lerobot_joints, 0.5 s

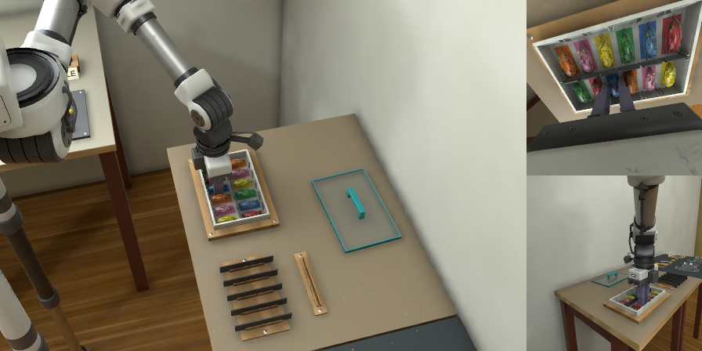R joints -70 105 120 136 102 58 122, 549 61 19, 0 0 -100, -12 -99 0, 16. Torso joints 642. Base. Camera 303 -786 1071, 25 60 -76, 93 -38 0
{"j1.pos": -69.8, "j2.pos": 104.9, "j3.pos": 120.5, "j4.pos": 135.8, "j5.pos": 101.8, "j6.pos": 58.2, "j7.pos": 121.8, "grip.pos": 14, "t1.pos": 641.9, "forward.pos": 0.0, "left.pos": 0.0, "turn_left.pos": 0.0}

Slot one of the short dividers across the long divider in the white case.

{"j1.pos": -70.7, "j2.pos": 106.8, "j3.pos": 118.2, "j4.pos": 136.8, "j5.pos": 99.1, "j6.pos": 58.6, "j7.pos": 122.7, "grip.pos": 18, "t1.pos": 641.9, "forward.pos": -0.1, "left.pos": 0.1, "turn_left.pos": 0.0}
